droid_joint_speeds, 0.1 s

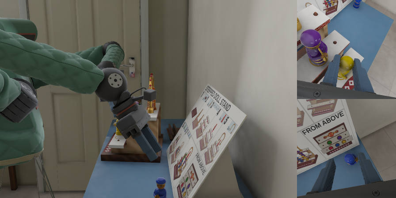R joints 41 136 -55 124 -90 42 47, 410 -800 166, 44 -34 -83, -61 -80 0, 44. L joints 107 0 -90 114 -101 43 38, 437 -418 171, 2 -72 -69, -100 -3 0, 25. Torso joints 447. Camera 119 -1446 468, 38 90 -22, 92 -39 -1

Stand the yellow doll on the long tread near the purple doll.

[0.00, 0.00, 0.00, 0.00, 0.00, 0.00, 0.00, 0.60, -0.02, 0.00, -0.02, 0.01, -0.05, -0.01, 0.02, 0.83, -0.001]
